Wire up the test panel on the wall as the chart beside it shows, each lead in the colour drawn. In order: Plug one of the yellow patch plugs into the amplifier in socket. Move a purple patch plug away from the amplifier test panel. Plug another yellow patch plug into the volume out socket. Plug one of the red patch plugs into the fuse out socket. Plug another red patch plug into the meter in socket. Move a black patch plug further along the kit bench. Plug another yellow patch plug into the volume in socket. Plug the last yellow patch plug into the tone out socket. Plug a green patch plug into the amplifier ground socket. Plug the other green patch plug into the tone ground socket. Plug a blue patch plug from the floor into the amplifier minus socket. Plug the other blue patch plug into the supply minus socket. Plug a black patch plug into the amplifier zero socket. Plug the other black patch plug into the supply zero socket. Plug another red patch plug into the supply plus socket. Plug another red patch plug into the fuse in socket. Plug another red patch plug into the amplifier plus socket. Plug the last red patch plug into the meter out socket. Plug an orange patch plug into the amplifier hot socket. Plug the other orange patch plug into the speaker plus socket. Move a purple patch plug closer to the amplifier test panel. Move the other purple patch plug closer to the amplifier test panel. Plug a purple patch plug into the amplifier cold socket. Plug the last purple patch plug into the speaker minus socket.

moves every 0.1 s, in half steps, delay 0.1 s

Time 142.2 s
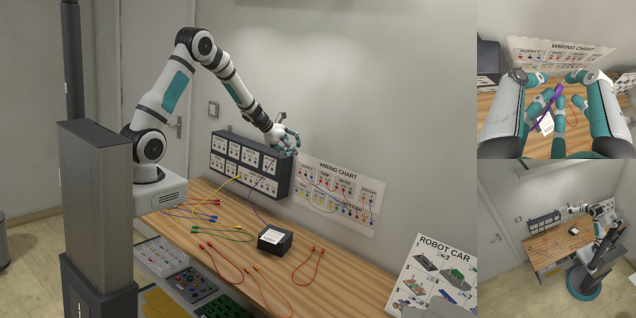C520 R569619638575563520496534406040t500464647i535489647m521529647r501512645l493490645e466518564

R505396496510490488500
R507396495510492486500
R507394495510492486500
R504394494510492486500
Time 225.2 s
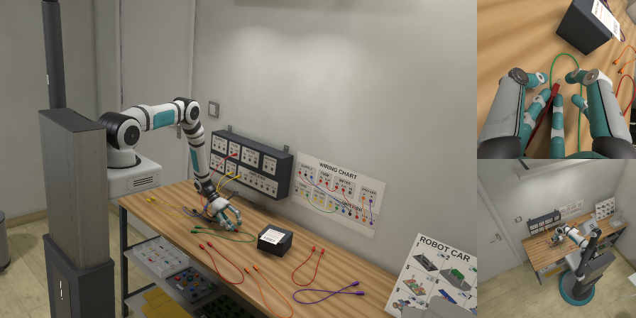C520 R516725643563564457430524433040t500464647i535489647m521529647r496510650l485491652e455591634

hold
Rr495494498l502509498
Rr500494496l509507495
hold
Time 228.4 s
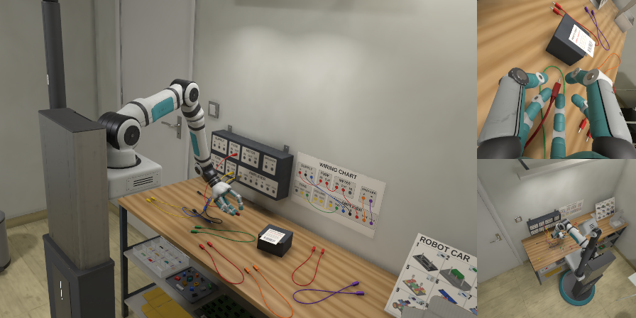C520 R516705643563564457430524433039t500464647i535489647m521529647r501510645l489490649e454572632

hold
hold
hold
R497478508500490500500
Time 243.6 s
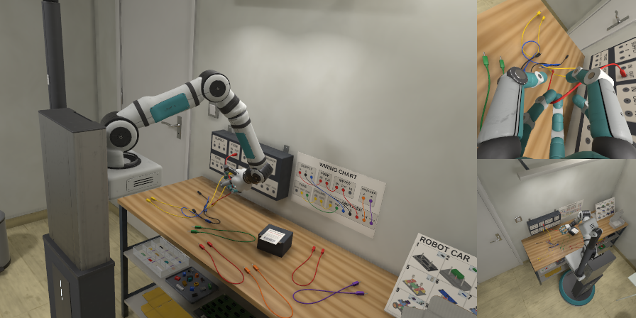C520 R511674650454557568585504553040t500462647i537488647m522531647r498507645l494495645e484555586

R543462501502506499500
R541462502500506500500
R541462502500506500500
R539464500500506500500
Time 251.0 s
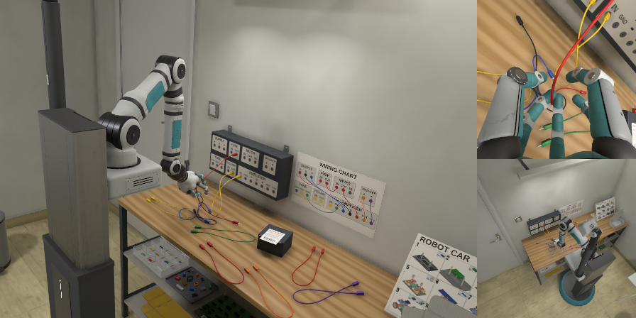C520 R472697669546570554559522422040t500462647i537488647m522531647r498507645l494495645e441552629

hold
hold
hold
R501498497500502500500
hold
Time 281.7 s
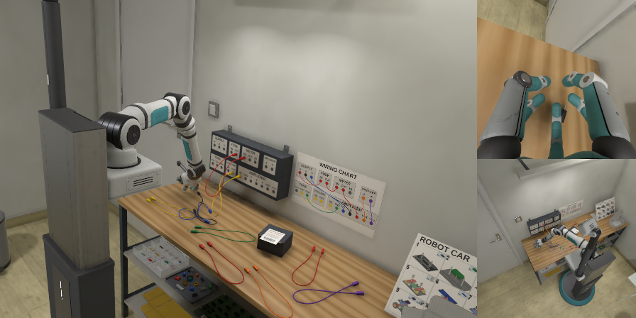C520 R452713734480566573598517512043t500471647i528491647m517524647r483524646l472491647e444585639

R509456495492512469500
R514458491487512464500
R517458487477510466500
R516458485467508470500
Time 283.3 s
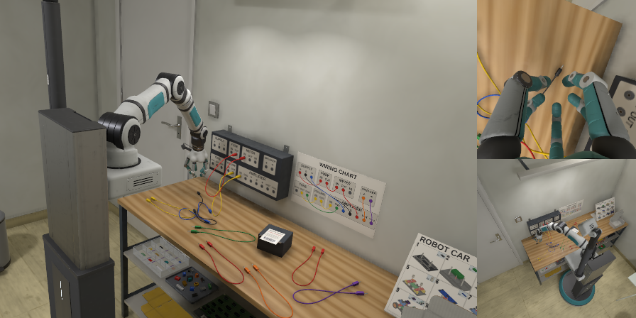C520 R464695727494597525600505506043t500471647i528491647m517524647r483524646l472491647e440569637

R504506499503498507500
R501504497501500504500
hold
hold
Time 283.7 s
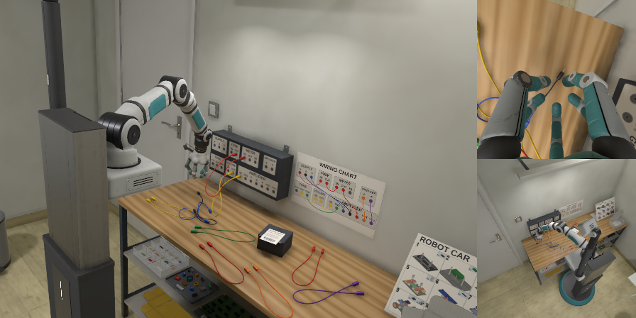C520 R464696727490596526599509507043t500471647i528491647m517524647r483524646l472491647e442571637

R499498496499502492500
R497500497498502484500
R493500498497504475500
R491500499499506470500
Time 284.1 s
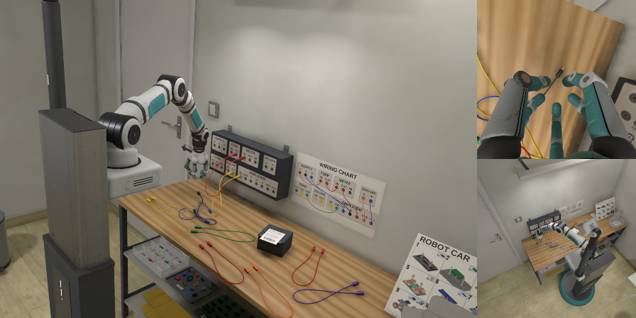C520 R464697727501597524600498505043t500471647i528491647m517524647r483524646l472491647e438569638

R491500504508504469500
R489504506515502473500
R486510508523500483500
R480518510530496495500
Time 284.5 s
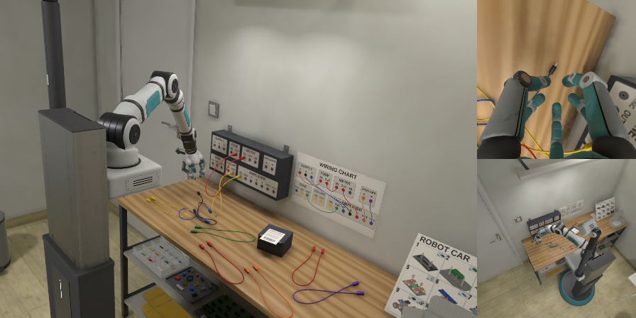C520 R462698729520592535598478502043t500471647i528491647m517524647r483524646l472491647e432567639

R480520510530494506500
R487520505525494510500
R488520502523494510500
R484524504525494514500
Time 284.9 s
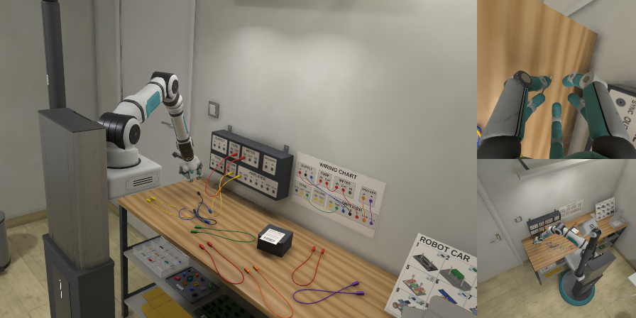C520 R458703731513584553599484502043t500471647i528491647m517524647r483524646l472491647e433569639

R484530508528492524500
R484536508528490530500
R485536506522488535500
R486532503513488534500
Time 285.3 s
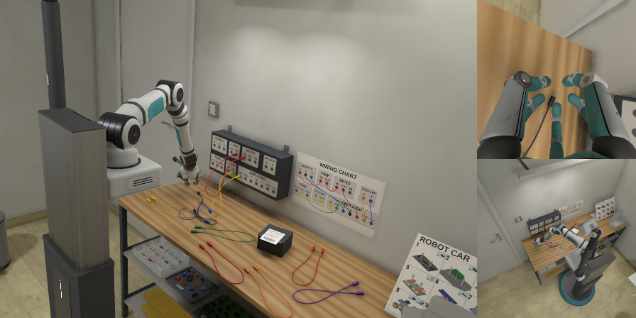C520 R453711734491573568600504508043t500471647i528491647m517524647r483524646l472491647e440579640

R491530499504490528500
R494528496500492522500
R498522494499494513500
R499516496498496507500
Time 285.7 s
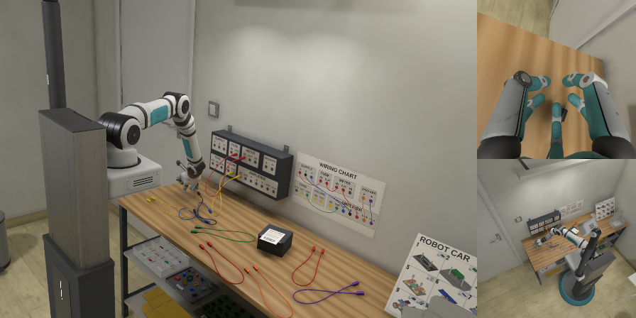C520 R451717734475570567597521514043t500471647i528491647m517524647r483524646l472491647e445589639

hold
hold
R501496497
hold
R501494497
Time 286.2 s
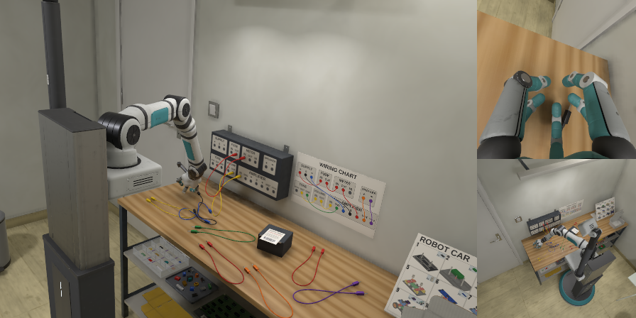C520 R451718734474570567596522515043t500471647i528491647m517524647r483524646l472491647e445590639

R501484497501502497500
R501474497502504495500
R504468499505508490500
R506468498504512483500
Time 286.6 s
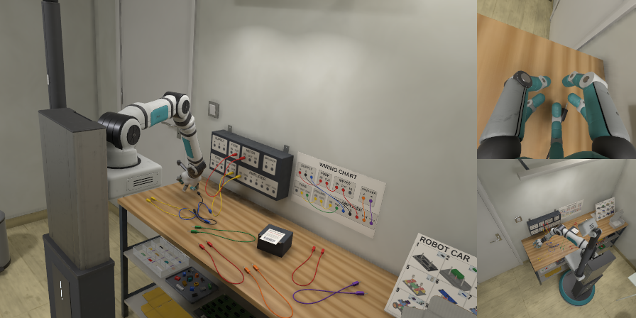C520 R452714734479569569598518512043t500471647i528491647m517524647r483524646l472491647e444585639

R508474493500514478500
R513478489495516474500
R518478485486518475500
R523478483479518478500
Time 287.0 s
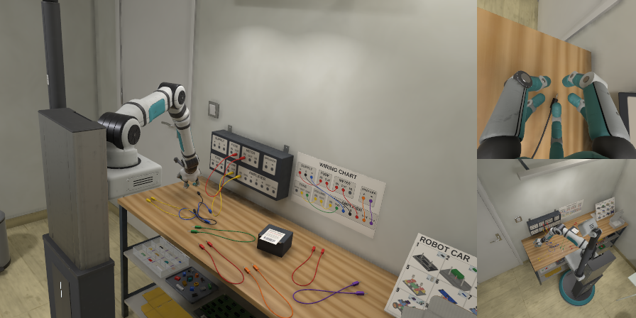C520 R455709732500574567600500500043t500471647i528491647m517524647r483524646l472491647e438576640

R528478479470520483500
R532478477462522491500
R535482474461524500500
R537486473463524505500
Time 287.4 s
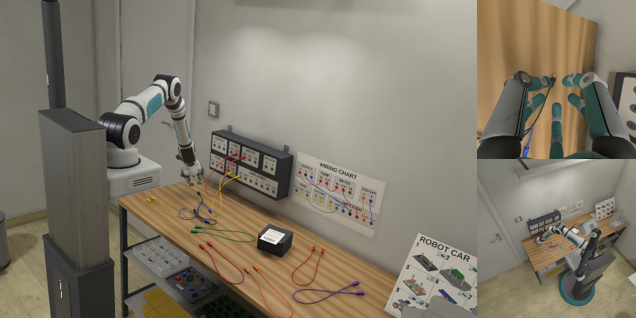C520 R463706727516588545598490485043t500471647i528491647m517524647r483524646l472491647e435570639

R531492475468518516500
R525500480479512523500
R515508488490506523500
R509510495497502520500
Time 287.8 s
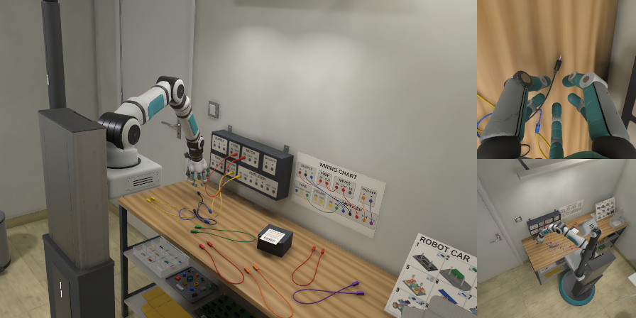C520 R468707723506596528597501477043t500471647i528491647m517524647r483524646l472491647e440573638

R505510496499502515500
R501508497501502508500
R501504497
hold
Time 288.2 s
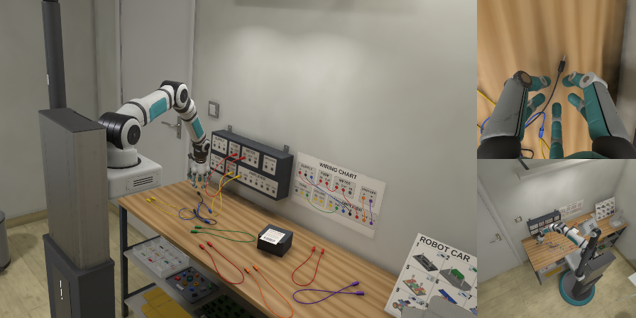C520 R468709723499596528597508476043t500471647i528491647m517524647r483524646l472491647e443576638

hold
hold
R497496499502500493500
R494496502503500486500
R488494509509500479500
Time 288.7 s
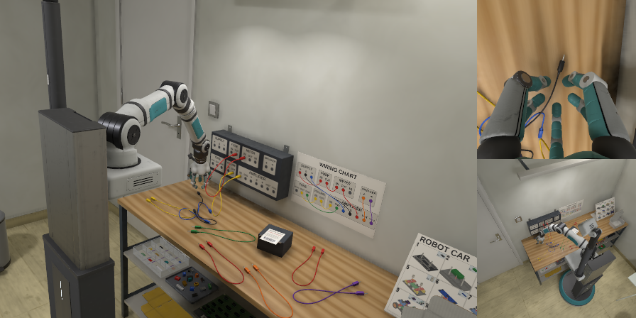C520 R468709723502596528597505476043t500471647i528491647m517524647r483524646l472491647e441575638

R482494515518498478500
R477496517522496485500
R476500516524494491500
R482502515523494493500
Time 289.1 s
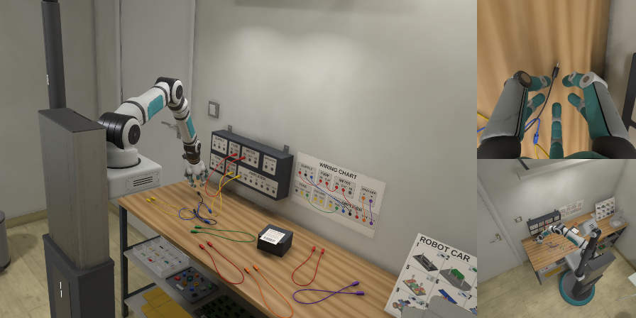C520 R464708727513590541597496478043t500471647i528491647m517524647r483524646l472491647e436572639

R482504515524494495500
R475510520532492501500
R471516524539490507500
R471520524539488517500
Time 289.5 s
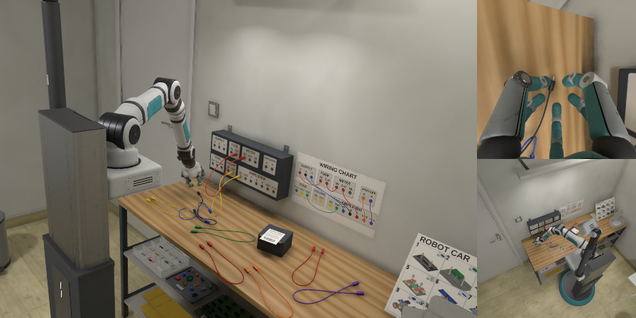C520 R460710732513579560598498482043t500471647i528491647m517524647r483524646l472491647e436576641

R474522516533486524500
R482522509522488524500
R489524504510490522500
R492522501506492517500
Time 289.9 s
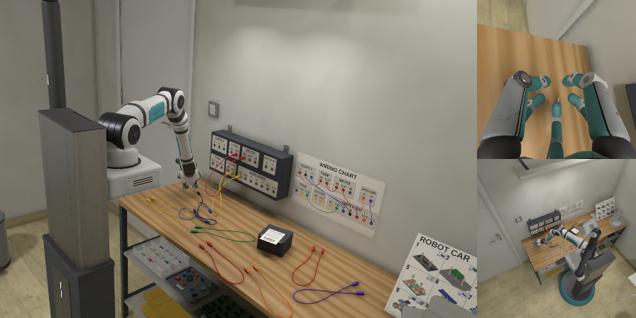C520 R454715737495566575598517492043t500471647i528491647m517524647r483524646l472491647e441587641

R497516497504496509500
R499506496501498504500
hold
R501498497
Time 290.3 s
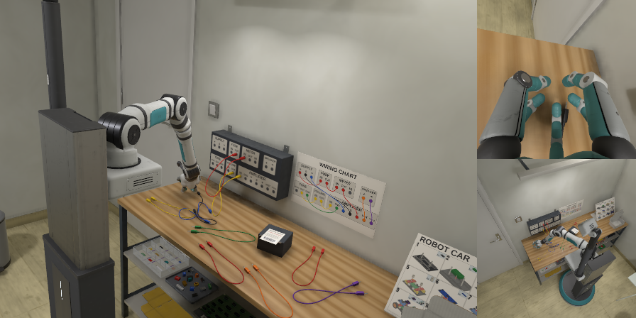C520 R453718737488564576597524495043t500471647i528491647m517524647r483524646l472491647e442590640

hold
R501496497
R499488498501500497500
R499480498500502494500
R498476501499504487500
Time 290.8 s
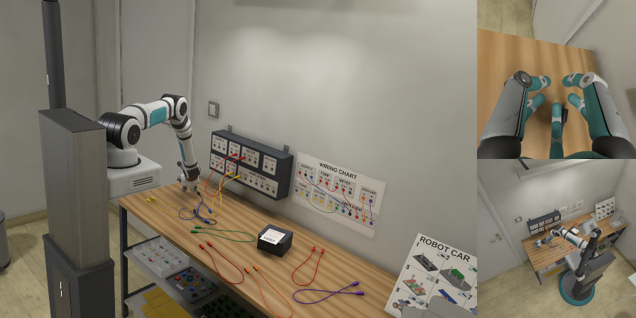C520 R453717737489564576597522495043t500471647i528491647m517524647r483524646l472491647e441588640

R498476501500504483500
R497484499496506478500
R497492499494508472500
R496498495489506472500
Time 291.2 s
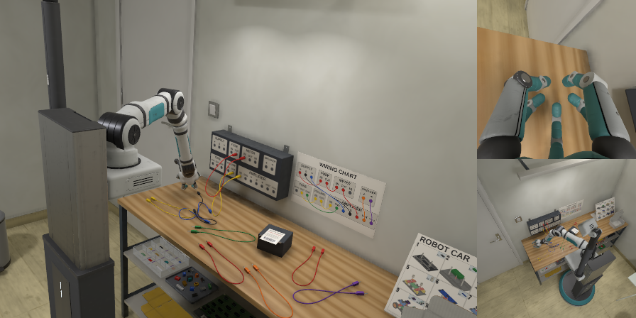C520 R453713737502566575599508491043t500471647i528491647m517524647r483524646l472491647e436583642

R498498494486506475500
R499496496481504479500
R496498495475500486500
R494500496473496495500
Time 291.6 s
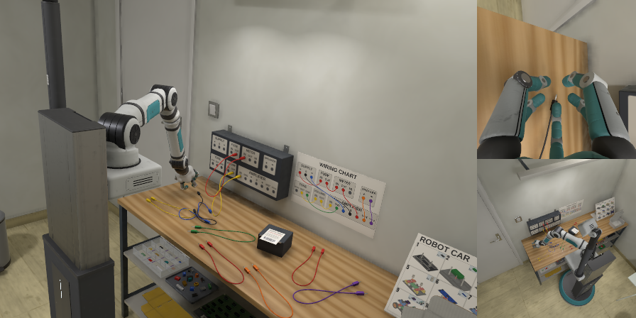C520 R453714737516573566599489488043t500471647i528491647m517524647r483524646l472491647e430580643

R494502496471494502500
R497502497473492508500
R494500496478490515500
R495500493480490516500
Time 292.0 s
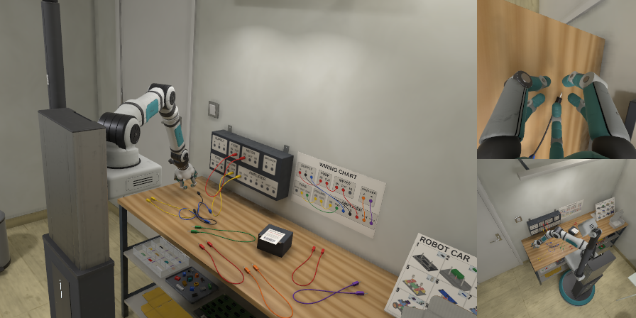C520 R451715736511586550599490496043t500471647i528491647m517524647r483524646l472491647e431581643

R495502493486488518500
R497506493491486522500
R496506495498488524500
R497508499503492520500
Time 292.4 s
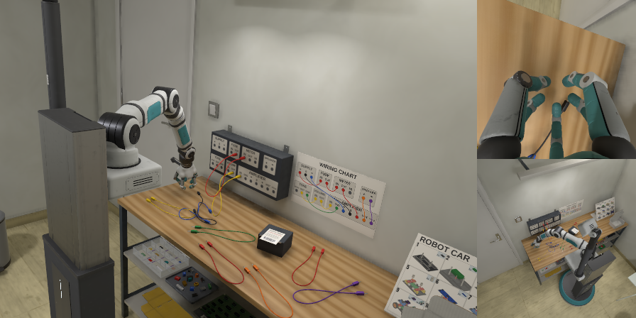C520 R449717735492591542600506506043t500471647i528491647m517524647r483524646l472491647e436585642

R500510500505494513500
R499508498505498507500
R499504498503500503500
R501500497
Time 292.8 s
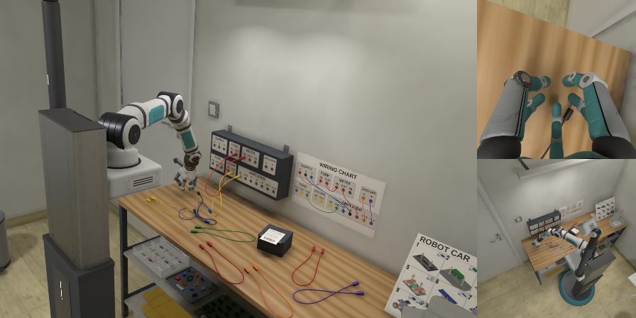C520 R449719735483588544599514509043t500471647i528491647m517524647r483524646l472491647e438588642

hold
hold
R499488496499500498500
R499478496499500496500
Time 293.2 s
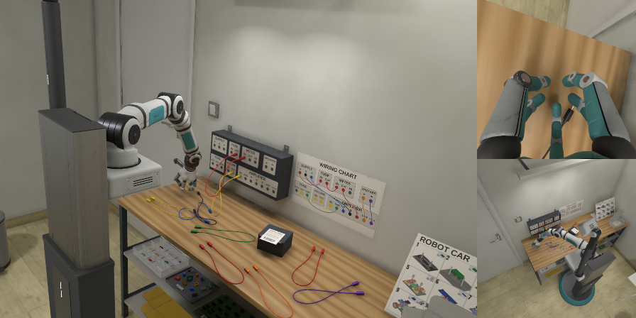C520 R449719735483588544599514509043t500471647i528491647m517524647r483524646l472491647e438588642

R500476496495504491500
R502480493494506485500
R503484497499510479500
R506492498504514477500
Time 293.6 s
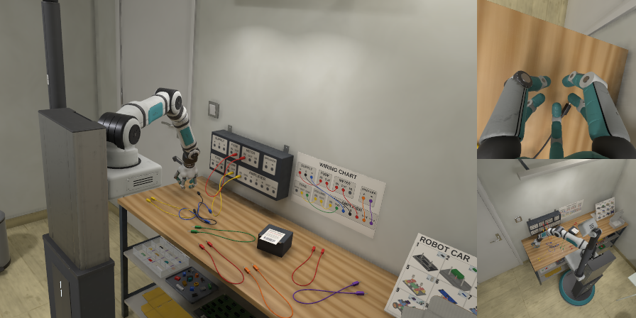C520 R449715735492591542600506506043t500471647i528491647m517524647r483524646l472491647e434582642

R505496502515514477500
R507500502523514476500
R507500497523512483500
R505498496521508492500
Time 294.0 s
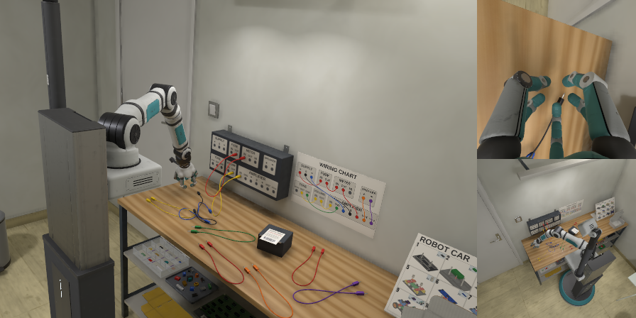C520 R451715736512585552599489494043t500471647i528491647m517524647r483524646l472491647e430580643

R504498494520506497500
R507498495518506497500
R506500498520504503500
R504500499523500510500
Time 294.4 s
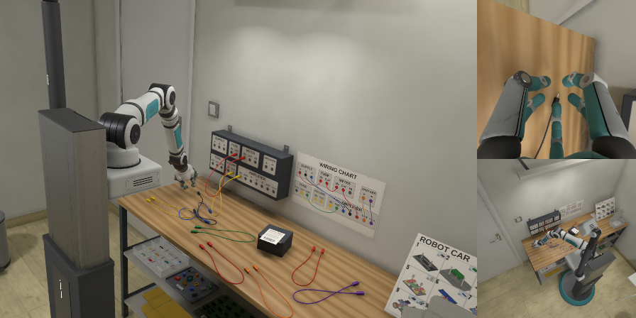C520 R452714737517576563599488488043t500471647i528491647m517524647r483524646l472491647e430581643

R504500499522498518500
R504502499517496523500
R504502499512494527500
R502502499508494527500
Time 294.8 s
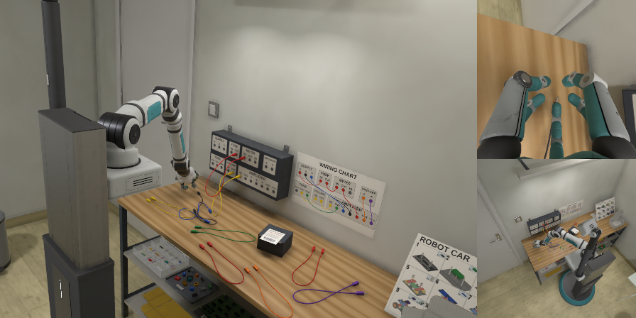C520 R453715737505567574599504489043t500471647i528491647m517524647r483524646l472491647e436584642

R500508496505494524500
R500510496503494520500
R500512496501496515500
R500510496501498508500
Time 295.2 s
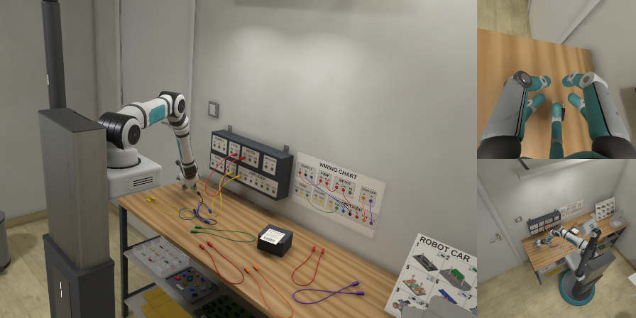C520 R453717737491565576597521494043t500471647i528491647m517524647r483524646l472491647e441589641

R500504496
hold
R499498498
hold
hold
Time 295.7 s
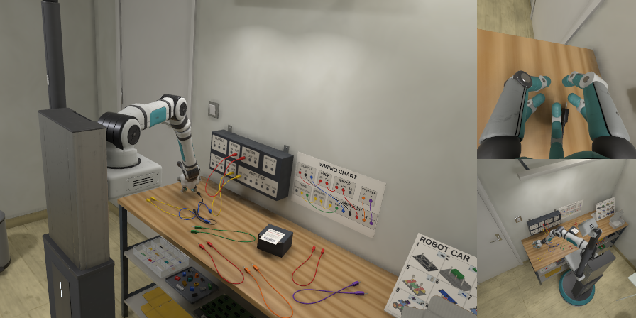C520 R453718737489564576597524494043t500471647i528491647m517524647r483524646l472491647e442590641

hold
R507488485496508500500
R515480471492516501500
R522470462489524500500
R527466453487530501500
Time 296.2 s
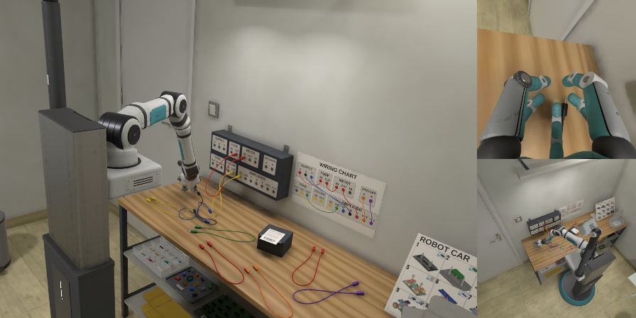C520 R455716733495567574596524485043t500471647i528491647m517524647r483524646l472491647e441582640

R526464450485530501500
R527468451485530499500
R522474462487524501500
R514480474492518501500
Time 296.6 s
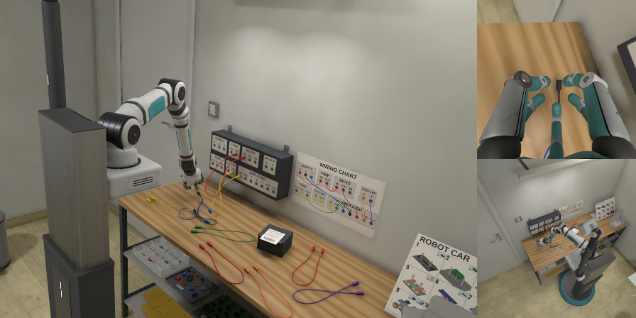C520 R462709723511575566590521462043t500471647i528491647m517524647r483524646l472491647e439570638

R508488486
R502496493
hold
hold
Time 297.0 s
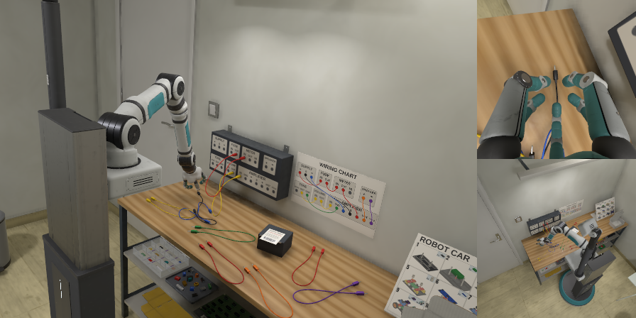C520 R463708720514576563588520456043t500471647i528491647m517524647r483524646l472491647e439568637

R505508513502494499500
R511522528506488498500
R516534541508484499500
R517540549511480500500
